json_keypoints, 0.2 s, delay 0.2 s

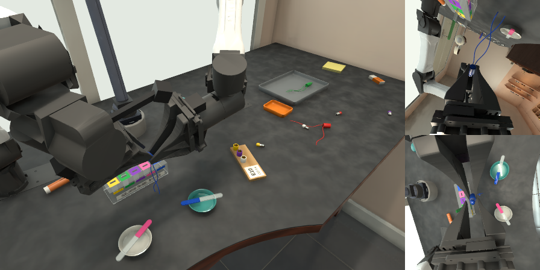R 284 -51 149, -26 45 -86, 97 9 -24, 23. L 275 -31 121, 0 -98 -19, 97 5 -24, 13. Camera 623 -146 447, -66 43 -61, 54 84 0
{"right": {"points": [314.3, -104.3, 252.2, 263.0, -52.8, 154.4, 304.3, -48.9, 144.1]}, "left": {"points": [275.4, 86.7, 144.5, 291.4, -30.2, 117.3, 259.6, -31.8, 125.3]}}

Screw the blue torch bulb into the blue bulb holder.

{"right": {"points": [318.1, -109.7, 262.3, 266.9, -59.6, 163.7, 308.2, -52.4, 155.2]}, "left": {"points": [275.4, 86.7, 144.6, 286.6, -30.5, 118.6, 264.5, -31.6, 124.2]}}
